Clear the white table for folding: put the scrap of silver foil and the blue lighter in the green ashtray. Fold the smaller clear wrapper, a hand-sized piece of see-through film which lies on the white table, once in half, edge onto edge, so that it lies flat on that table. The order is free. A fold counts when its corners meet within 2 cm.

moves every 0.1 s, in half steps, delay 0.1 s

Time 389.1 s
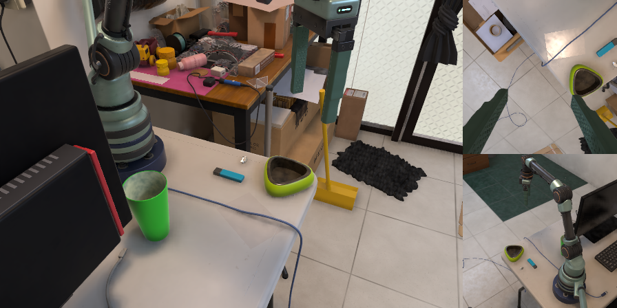C538 R527558354499600500468499595080

hold
R498506506500498500500
R494516517500492500493
R487532532500486500500
R480546547500480500487
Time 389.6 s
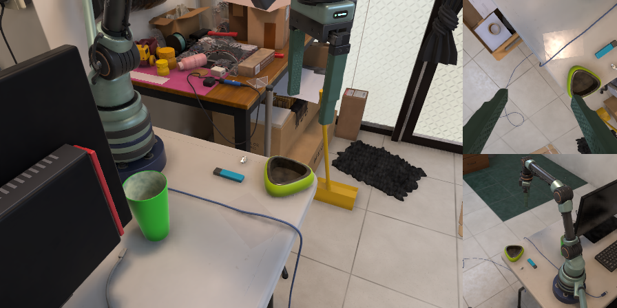C538 R526560357499600500464499593080

R478556557500474500500
R476562565500472500495
R474564567500472500500
R473566568500470500494
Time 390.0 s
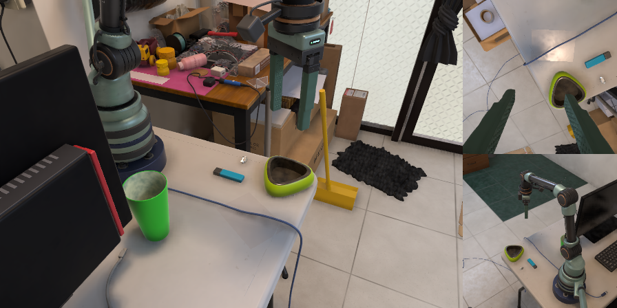C538 R521573370500600500446500584062

R473566568500470500500
R472564567500470500494
R473564566500472500500
R473566568500472500495
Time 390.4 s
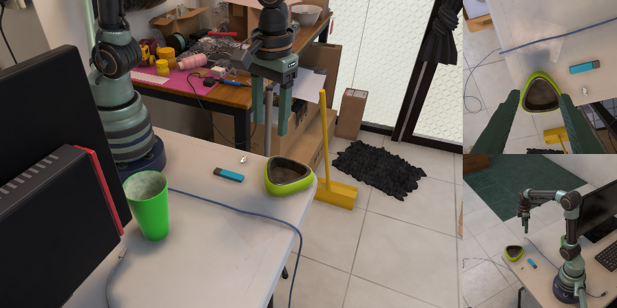C538 R515588385500600500428500570050

R473566568500470500500
R474564567500470500494
R474564567500470500500
R474566567499472502495
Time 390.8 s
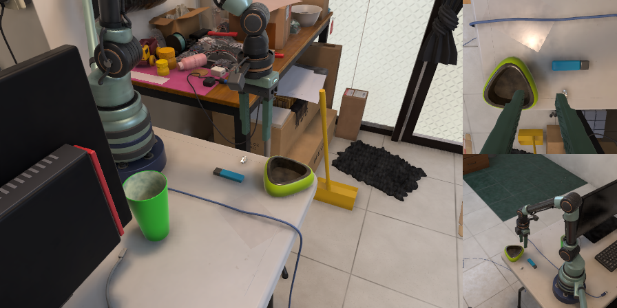C538 R509603400500600500414500552039

R474562564499474502500
R476556561500474500500
R482546548500478500500
R486534534500484500500
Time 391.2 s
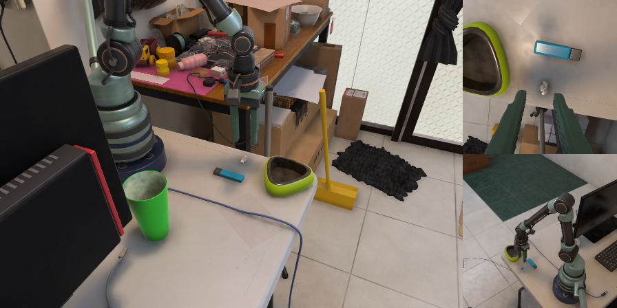C538 R504616414500600500406500533034

R493518519500492500500
R497506508500498500497
R499500502500500500497
R500500500500500500497
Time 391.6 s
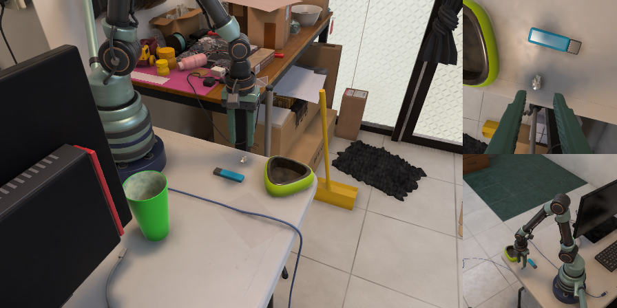C538 R503620417500600500404500528034

hold
hold
R501502498500502500500
R502510497500506500500
R502522497500512500497
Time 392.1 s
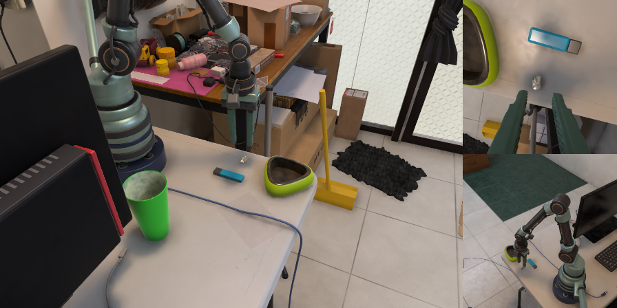C538 R503620417500600500404500528031

R503538495500516500500
R504548493500518500500
R503544495500512500500
R501532498
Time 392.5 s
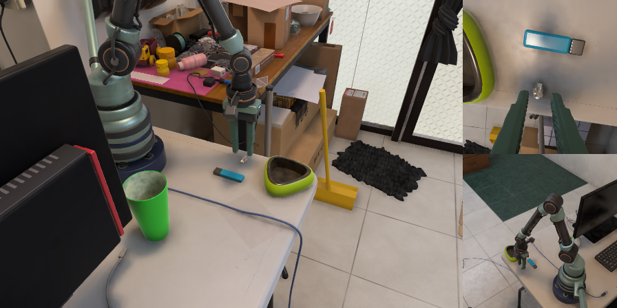C538 R503628416499600500408500539028

R500516500501502498500
R500504500501502498497
R500500500500500500500
hold
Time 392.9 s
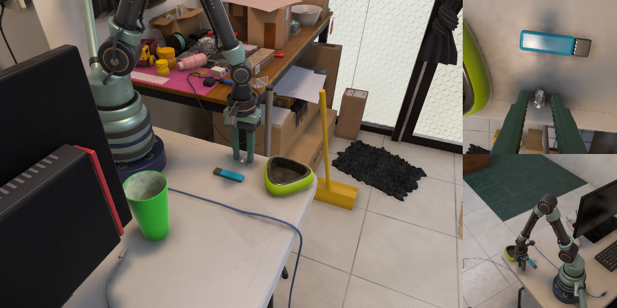C538 R504632416500600500409500541028

R500500500500500500497
hold
R500500500500500500497
hold
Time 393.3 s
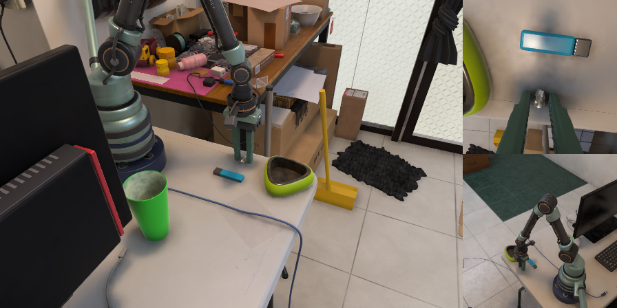C538 R504632416500600500409500541022

R500500500500500500497
hold
R500500500500500500497
hold
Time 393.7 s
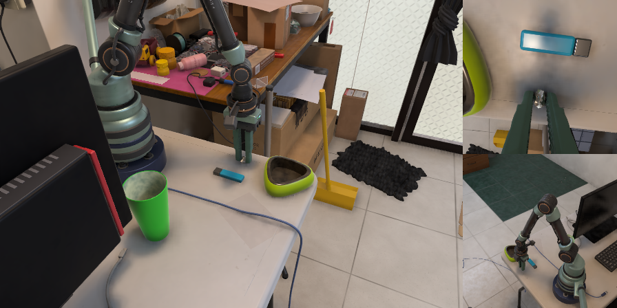C538 R504632416500600500409500541016

R500500500500500500497
hold
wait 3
R500484500
R500464500
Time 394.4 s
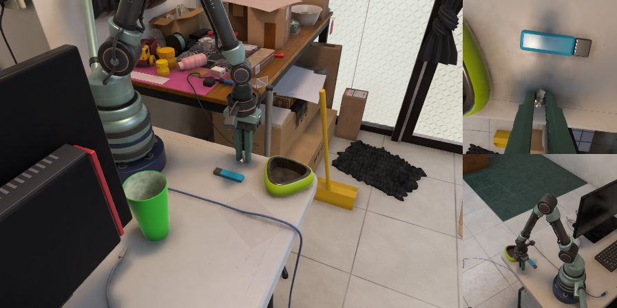C538 R504632416500600500409500541013

R506446494500504500500
R513440487500512500500
R525458476500522500500
R533482466500530500500
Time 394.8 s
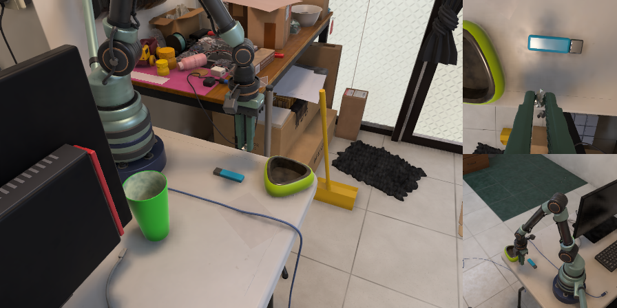C538 R506620414500600500412500547013

R537496464500534500500
R537502464500534500500
R537502464500534500500
R535502463500534500500
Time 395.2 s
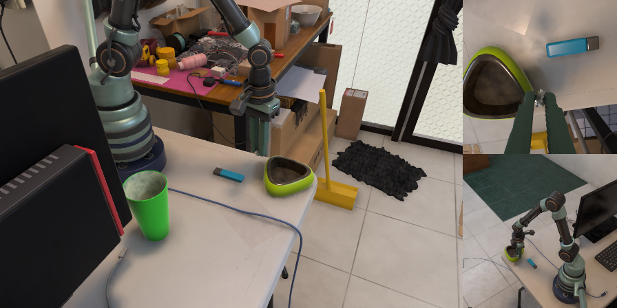C538 R514620406500600500426500568013

R536502461500534500500
R537502464500534500500
R531500470500528500500
R524500477500522500500
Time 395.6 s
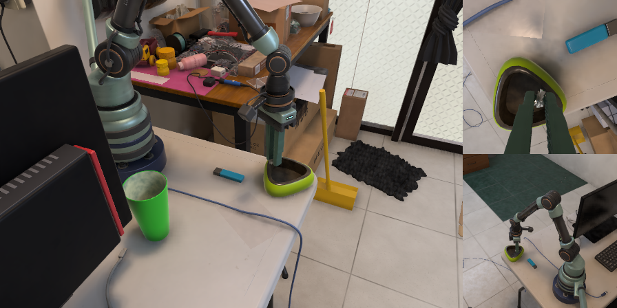C538 R522620398500600500446500584013

R513500487
hold
R500500500499500497500
hold
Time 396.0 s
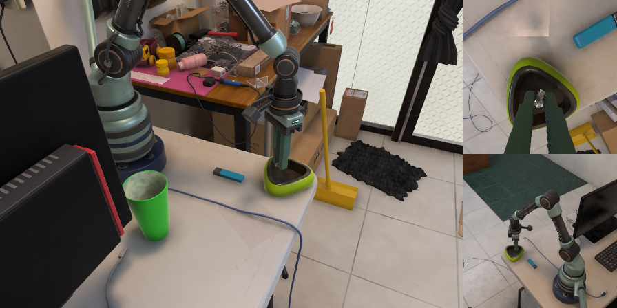C538 R524620395500600500452500588013

R500500500500500500500
hold
hold
R503500499500510500500
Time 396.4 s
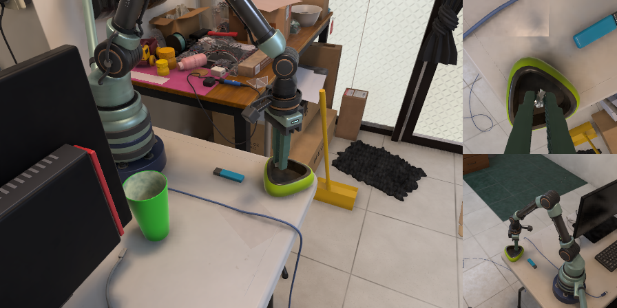C538 R524620395500600500453500588013

R503504495500520500500
R503514495500520500500
R503524495500516500500
R501532498
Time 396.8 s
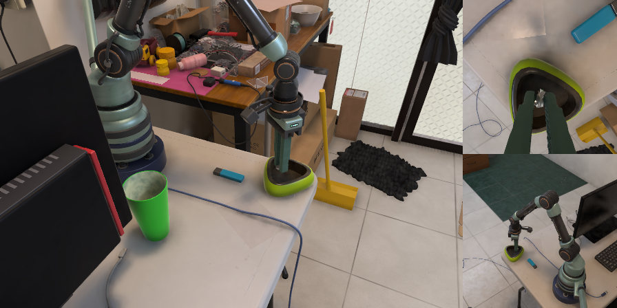C538 R525622394500600500464500593013

R500534500
R500532500
R500526500500500500509
R498514499
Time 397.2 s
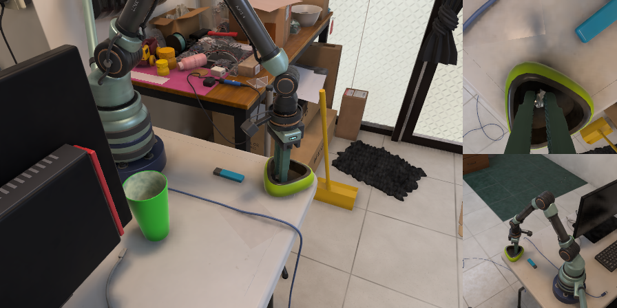C538 R525629394500600500466500594013

hold
R500500500
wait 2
R500484500
R500464500
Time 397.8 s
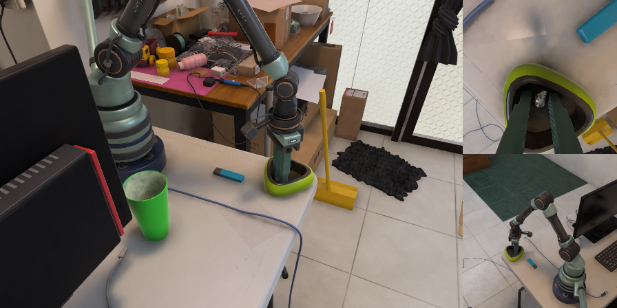C538 R525630394500600500466500594022

R494446501500504500500
R486440503500512500504
R474460507500522500500
R462486511500530500500
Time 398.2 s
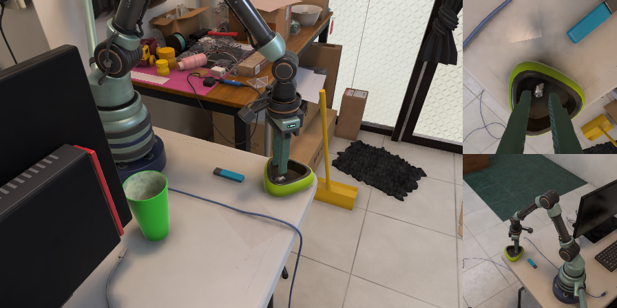C538 R523620394500600500470500595026

R456500513500534500500
R456504513500534500505
R456504513502534501500
R456504513502536501503
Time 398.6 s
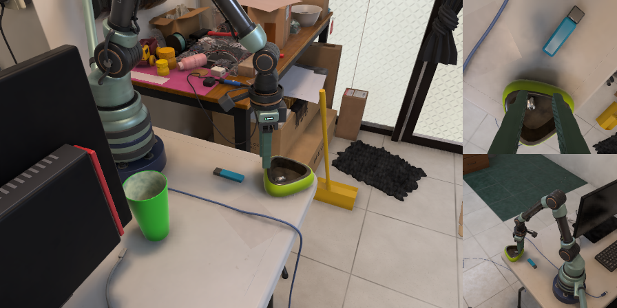C538 R514618397501600500494500600031

R456506513500536500500
R456506513500534500500
R459504512502534501500
R459504512502532501504
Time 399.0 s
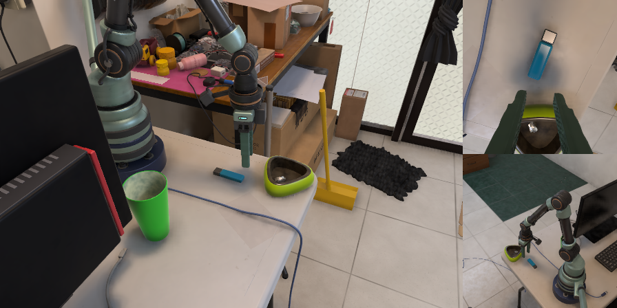C538 R504619400501600500522500598034

R463504510500528500500
R471502508500524500500
R484502507502514501500
hold
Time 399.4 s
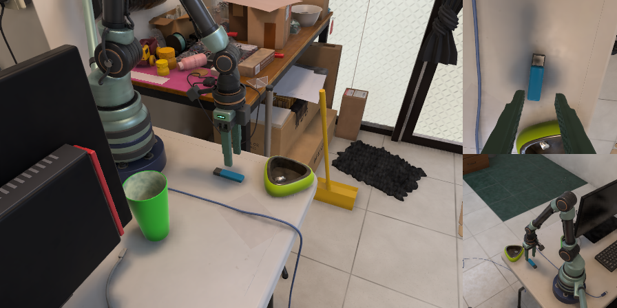C538 R497620402501600500543500590038

R498500499
R499500497500500500500
R500502500500500500497
R498512499
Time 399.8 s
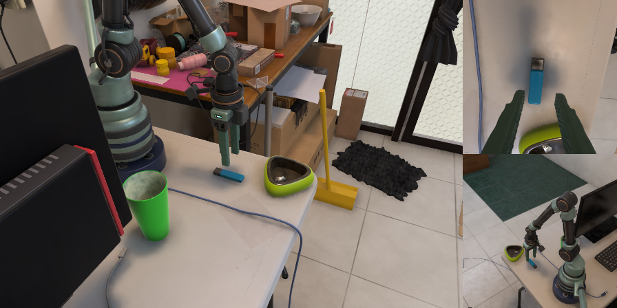C538 R496620402500600500544500590038

R495524497500500500496
R492538495
R492548495
R495542497
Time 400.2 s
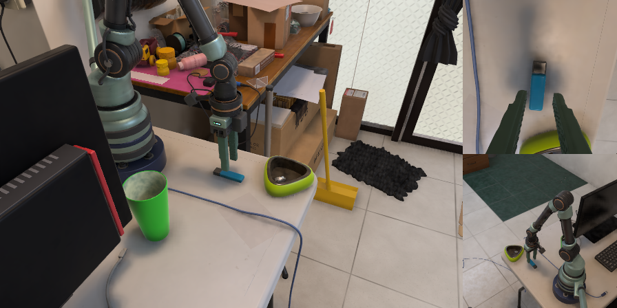C538 R495626402500600500544500590033

R498530499
R500516500
hold
hold
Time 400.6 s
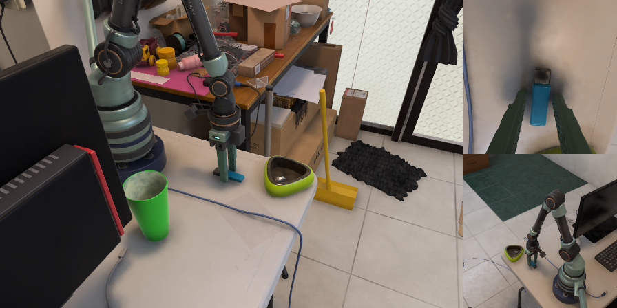C538 R494633401500600500544500590033

R500500500500500500495
hold
hold
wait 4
R500500500500500500495
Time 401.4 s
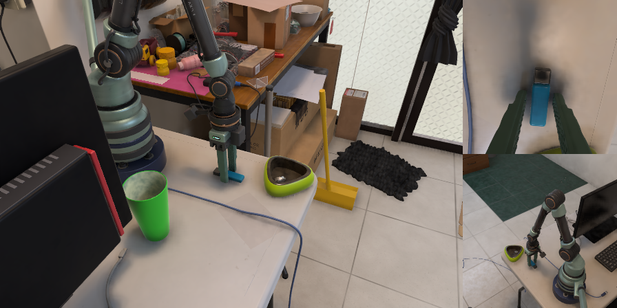C538 R494633401500600500544500590028

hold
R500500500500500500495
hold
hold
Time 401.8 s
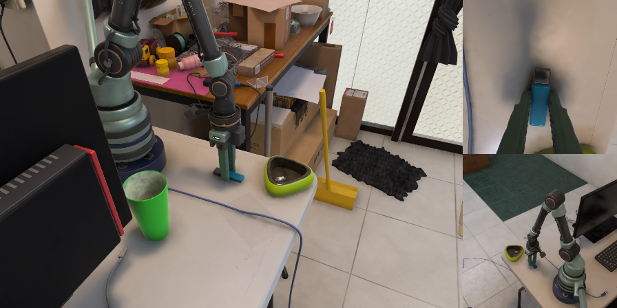C538 R494633401500600500544500590022

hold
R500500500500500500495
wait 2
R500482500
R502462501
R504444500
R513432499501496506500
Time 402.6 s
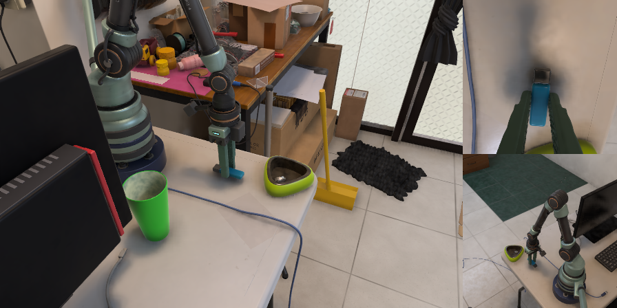C538 R494629401500600500544500590021

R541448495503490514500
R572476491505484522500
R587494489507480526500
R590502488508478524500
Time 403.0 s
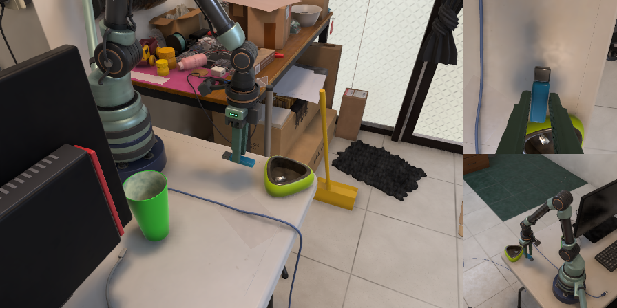C538 R503618400490600502538502592022

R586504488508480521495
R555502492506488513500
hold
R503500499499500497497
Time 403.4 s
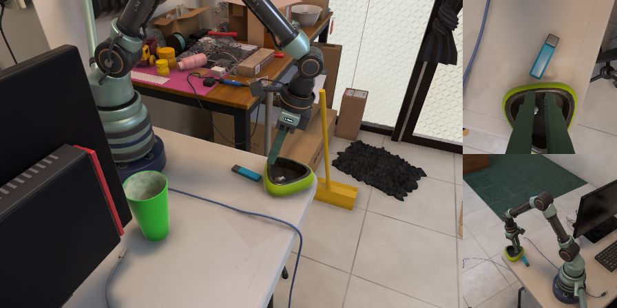C538 R520618398473596505525501597012

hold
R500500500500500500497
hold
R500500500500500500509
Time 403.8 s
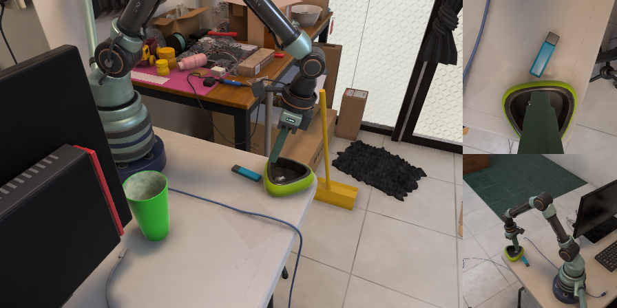C538 R520618398474596505524501597000

R492502502498506496500
R480502506495514490519
R469504509492520486500
R460506510492524483512
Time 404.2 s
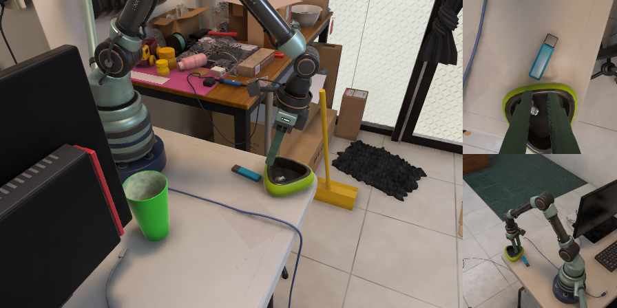C538 R518618399477597505529502596019

R458506511491528480500
R458504511494530480507
R462504511495526482500
R470504510497520486500
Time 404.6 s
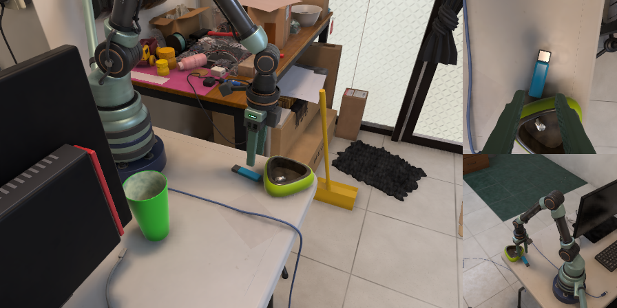C538 R509620401493600501549502587038

R480502506498512492500
hold
R500500500500502500500
hold
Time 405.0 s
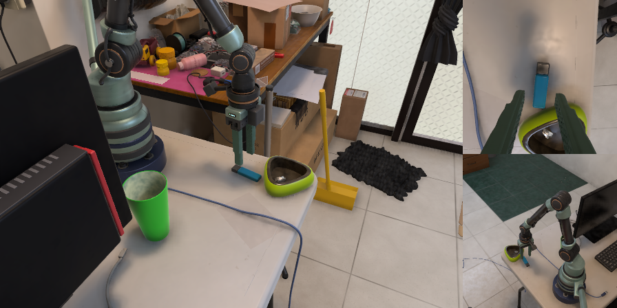C538 R504620403500600500557500582038

hold
R500508500
R502522501500500500496
R502536501
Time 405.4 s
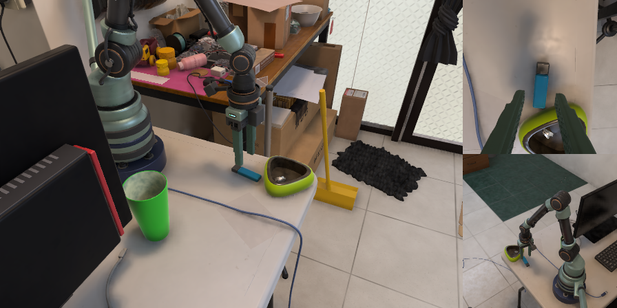C538 R504621403500600500558500581038

R502546501500502500495
R503544499
R503534499
R502520501
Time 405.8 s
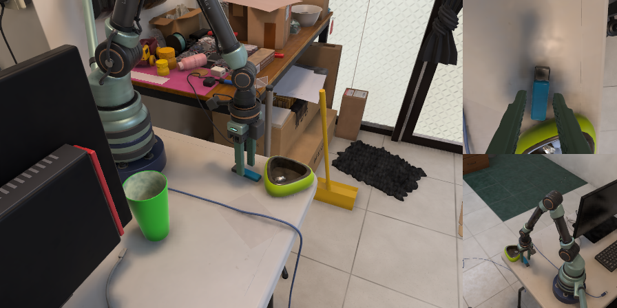C538 R505630403500600500559500581033

hold
R500500500
R500500500500500500495
hold
hold
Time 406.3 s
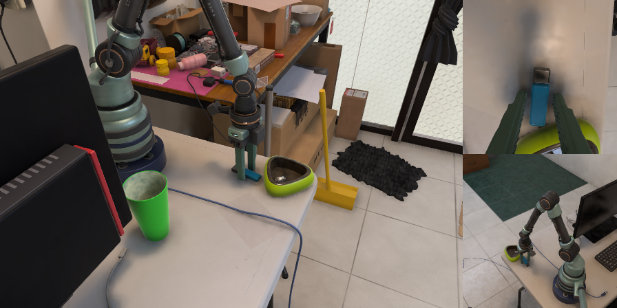C538 R505633403500600500559500581033

R500498500500500500495
R498498499500500500495
R498500499500500500495
R500500500500500500495
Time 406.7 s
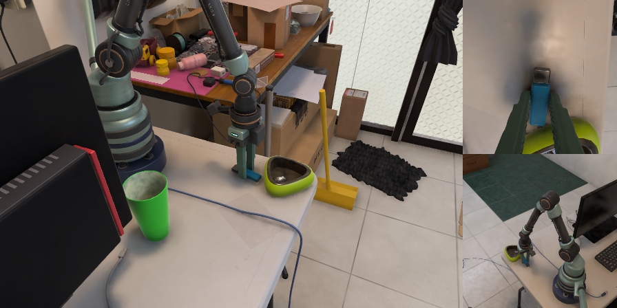C538 R505633403500600500559500581023

hold
hold
R500500500500500500495
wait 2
R500486500
R500470500
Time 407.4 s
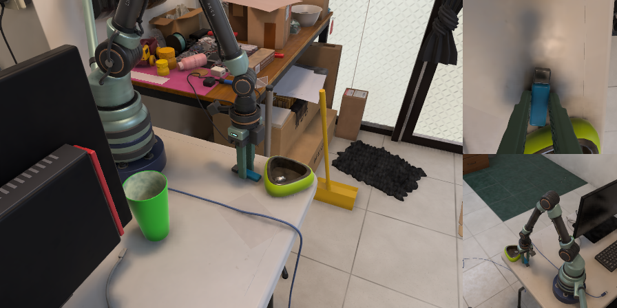C538 R505632403500600500559500581021

R501450498
R506436499501498503500
R519446496502490508500
R533464493503482514500
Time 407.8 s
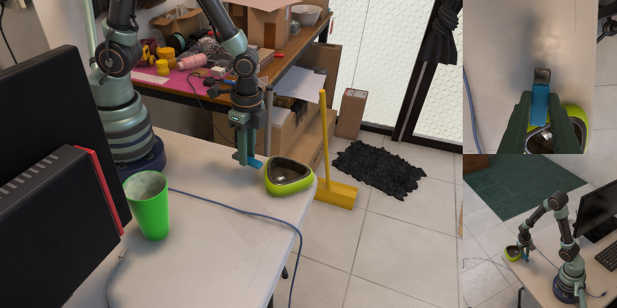C538 R506621402498600500557501582021

R540486490505476518500
R545500488506474520500
R545504488507476519500
R544502490508476517500
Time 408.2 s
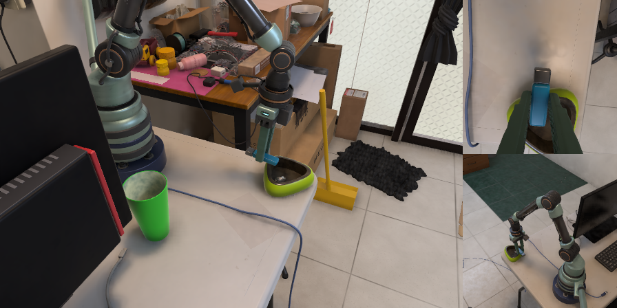C538 R515618400484599503541504591021

R544502490508476517500
R544502490509476515500
R539502491509480513500
R528500494506486509500
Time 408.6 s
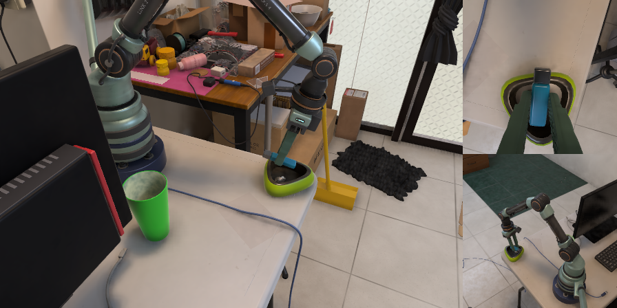C538 R525618398470595506524502597021

R514500497504494505500
hold
R501500498500500500500
hold
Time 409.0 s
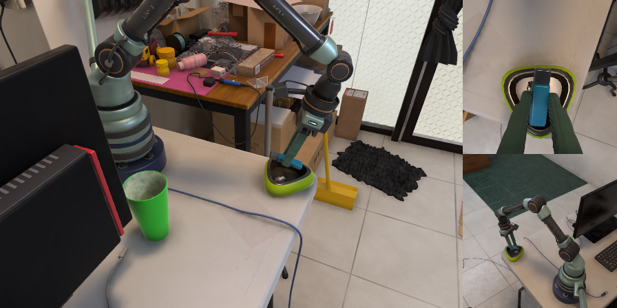C538 R527618397466594507519500598021

R500502500
R499510502
R499520502
R499528502
